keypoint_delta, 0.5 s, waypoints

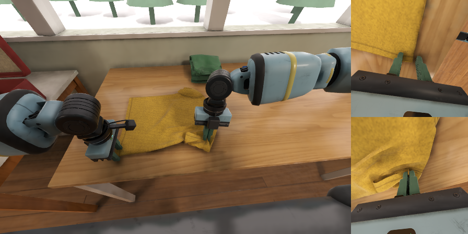R 121 396 232, -1 97 -25, 100 0 -7, 3. L -207 401 170, 0 100 1, 9 1 -100, 31. Base. Head -5 50. Camera 416, 0 77 64, 100 0 0

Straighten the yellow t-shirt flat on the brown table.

R499500500496501500505501500 L500502509496500521500501476 B500500500 E500498
